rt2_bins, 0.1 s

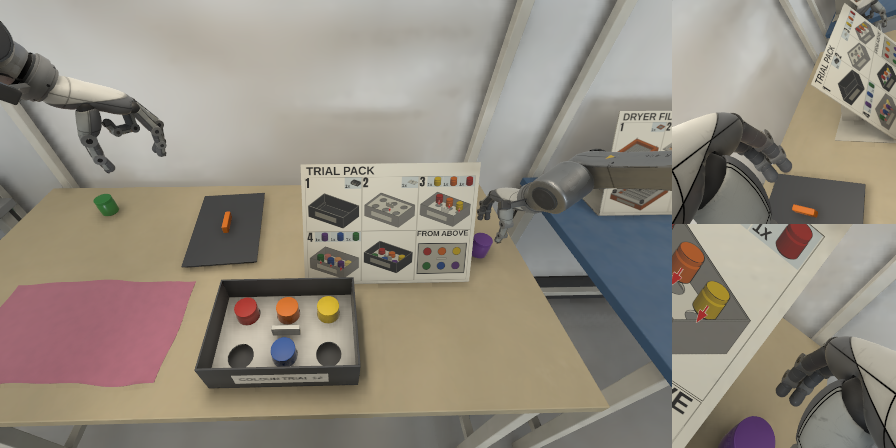R 703 -416 102, 0 0 -100, 100 0 0, 67, tips 12 9 134, 26 92 136, 7 93 135, -11 43 71. L 633 348 366, 0 0 -100, -71 71 0, 68, tips 12 -9 134, 26 -93 136, 6 -93 136, -11 -43 72. Base. Head -1 44. Camera 139 -2 666, 72 -2 -69, -2 -100 0

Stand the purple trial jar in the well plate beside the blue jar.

0 128 128 126 128 128 128 92 128 128 128 128 128 128 128 128 128 128 128 128 128 128 128 128 128 128 88 128 128 128 128 128 128 128 128 128 128 128 128 128 128 128 128 128
